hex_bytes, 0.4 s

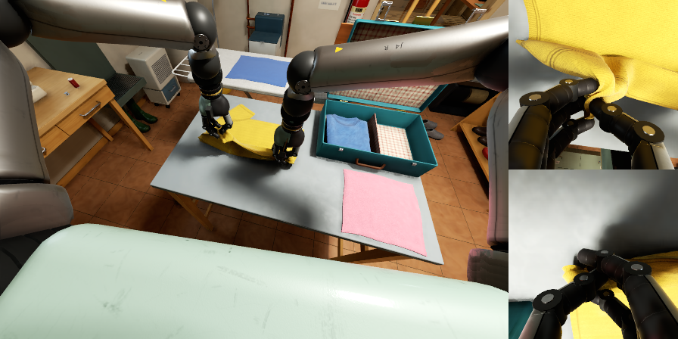R 108 497 362, 0 100 0, -96 0 27, 0, tips 0 6 140, 23 -6 143, 0 19 153, -23 -6 143. L -122 445 440, -1 100 0, 99 1 -17, 1, tips 0 4 143, 23 -6 144, 0 -14 147, -23 -4 144. Base. Head 8 58. Camera 576, 0 85 53, 100 0 0

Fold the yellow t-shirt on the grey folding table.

7A47F18328008027F2FFF8008008008008008008008008008008008008E68268717FA7F28A5FFF800800800800800800800800800800800800800800800800800
